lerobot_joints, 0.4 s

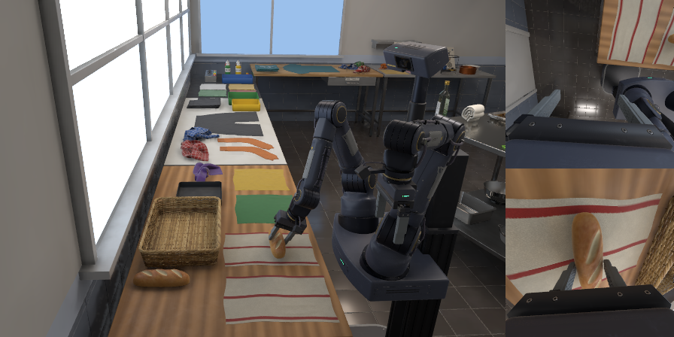R joints -46 43 -9 120 -63 40 4, 396 -51 45, 38 -25 -89, 92 4 38, 52. L joints 54 -20 12 83 -11 102 -45, 209 442 393, 0 0 -100, 0 -100 0, 110. Torso joints 490. Base. Camera 613 1289 905, -8 -92 -39, -100 7 2
{"right_j1.pos": -46.2, "right_j2.pos": 42.6, "right_j3.pos": -9.1, "right_j4.pos": 120.5, "right_j5.pos": -63.4, "right_j6.pos": 39.8, "right_j7.pos": 3.7, "right_grip.pos": 47, "left_j1.pos": 53.8, "left_j2.pos": -19.6, "left_j3.pos": 12.5, "left_j4.pos": 83.2, "left_j5.pos": -11.0, "left_j6.pos": 102.3, "left_j7.pos": -45.1, "left_grip.pos": 100, "t1.pos": 489.7, "forward.pos": 0.0, "left.pos": 0.0, "turn_left.pos": 0.0}

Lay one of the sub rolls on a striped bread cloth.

{"right_j1.pos": -46.3, "right_j2.pos": 43.1, "right_j3.pos": -9.3, "right_j4.pos": 120.5, "right_j5.pos": -63.8, "right_j6.pos": 39.3, "right_j7.pos": 4.1, "right_grip.pos": 45, "left_j1.pos": 53.8, "left_j2.pos": -19.6, "left_j3.pos": 12.5, "left_j4.pos": 83.2, "left_j5.pos": -11.0, "left_j6.pos": 102.3, "left_j7.pos": -45.1, "left_grip.pos": 100, "t1.pos": 489.7, "forward.pos": 0.0, "left.pos": 0.0, "turn_left.pos": 0.0}
